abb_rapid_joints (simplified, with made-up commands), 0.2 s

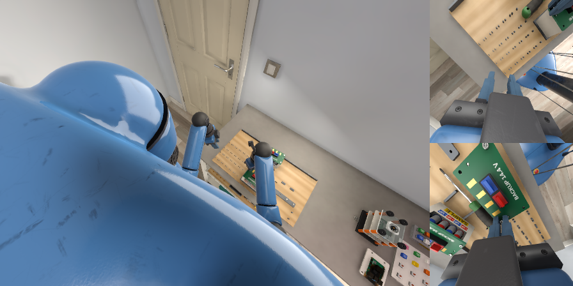R joints -40 13 89 0 -103 155, 415 65 96, 0 0 -100, -91 42 0, 8. L joints 28 -9 124 20 -110 -72, 377 293 155, 20 -26 -95, -78 -62 0, 30. Torso joints 766. Base. Camera 79 43 874, 36 32 -88, 66 -75 0
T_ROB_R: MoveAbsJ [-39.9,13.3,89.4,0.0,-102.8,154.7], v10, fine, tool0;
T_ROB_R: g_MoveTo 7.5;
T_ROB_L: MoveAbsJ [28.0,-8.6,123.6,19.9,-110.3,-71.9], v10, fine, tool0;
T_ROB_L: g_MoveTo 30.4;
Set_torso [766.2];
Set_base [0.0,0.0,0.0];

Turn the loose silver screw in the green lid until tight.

T_ROB_R: MoveAbsJ [-39.9,13.1,89.6,0.0,-102.8,165.7], v10, fine, tool0;
T_ROB_R: g_MoveTo 22.5;
Set_base [0.0,-0.1,0.0];
